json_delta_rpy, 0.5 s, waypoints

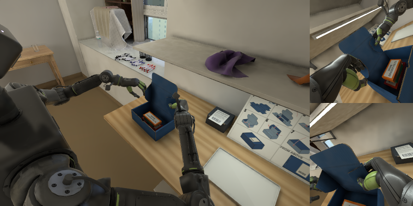R 600 -28 1033, 12 87 -47, 99 -13 2, 3, tips 14 40 122, 22 57 125, 5 58 123, -12 58 121, -28 60 109. L 547 169 1022, 36 -36 -86, -62 60 -51, 28, tips 15 -26 124, 21 -68 125, 4 -70 125, -13 -70 122, -28 -72 109. Base. Camera 102 -405 1518, 55 56 -61, 72 -70 1

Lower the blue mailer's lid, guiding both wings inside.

{"right": {"position": {"x": -26.5, "y": 1.0, "z": -8.7}, "rotation": {"roll": -0.4, "pitch": -14.9, "yaw": 1.7}, "grip": 0.00, "thumb": {"thumb_x": 2.3, "thumb_y": 19.7, "thumb_z": -7.8}, "index": {"index_x": -2.0, "index_y": -14.5, "index_z": -5.5}, "middle": {"middle_x": 0.0, "middle_y": -8.9, "middle_z": -3.9}, "ring": {"ring_x": 0.7, "ring_y": -4.9, "ring_z": -1.9}, "little": {"little_x": 1.0, "little_y": -1.0, "little_z": 0.0}}, "left": {"position": {"x": -19.8, "y": 0.8, "z": -14.6}, "rotation": {"roll": 0.4, "pitch": 0.1, "yaw": 3.6}, "grip": 0.32, "thumb": {"thumb_x": 0.0, "thumb_y": 2.3, "thumb_z": 0.4}, "index": {"index_x": 0.0, "index_y": -2.2, "index_z": -0.3}, "middle": {"middle_x": 0.0, "middle_y": 1.0, "middle_z": 0.0}, "ring": {"ring_x": 0.0, "ring_y": 0.1, "ring_z": 0.0}, "little": {"little_x": 0.1, "little_y": 0.2, "little_z": 0.0}}, "base": {"forward": 0.0, "left": 0.1, "turn_left": 0.0}}
